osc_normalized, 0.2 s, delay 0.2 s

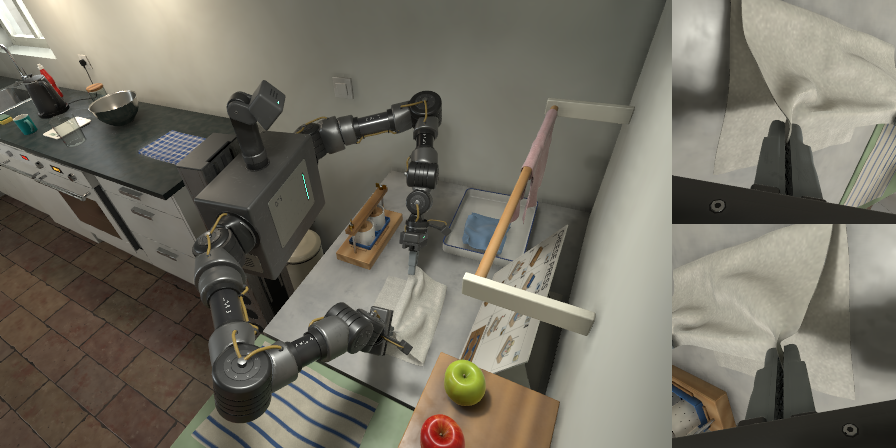R 461 -178 81, 5 57 -82, 2 -82 -57, 3. L 464 44 81, 3 -57 -82, -4 -82 57, 2. Base. Camera 701 -749 1026, -38 65 -66, 91 39 -14

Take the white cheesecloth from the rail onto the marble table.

[-0.088, -0.002, -0.066, -0.008, 0.019, 0.001, 0.92, -0.090, -0.004, -0.069, -0.001, 0.015, -0.003, 1.00, 0.000, 0.000, 0.000]
